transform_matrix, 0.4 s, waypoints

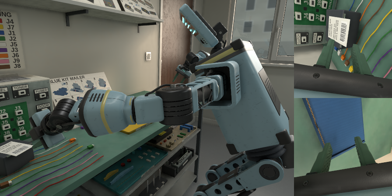R 478 -278 180, 49 8 -87, 86 14 50, 45. L 514 761 133, 81 10 -57, -57 -6 -82, 34. Base. Camera -141 1046 441, 54 -80 -26, -83 -56 0
right matrix: -0.156 0.855 0.494 0.478 0.988 0.136 0.076 -0.278 -0.002 0.500 -0.866 0.180; gripper: 0.045
left matrix: 0.118 -0.568 0.815 0.514 -0.993 -0.061 0.101 0.761 -0.008 -0.821 -0.571 0.133; gripper: 0.034
base: 0.000 0.000 0.000

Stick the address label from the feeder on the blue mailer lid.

right matrix: -0.156 0.856 0.493 0.478 0.988 0.137 0.076 -0.278 -0.002 0.499 -0.867 0.180
left matrix: 0.101 -0.569 0.816 0.563 -0.995 -0.051 0.087 0.773 -0.008 -0.821 -0.571 0.081
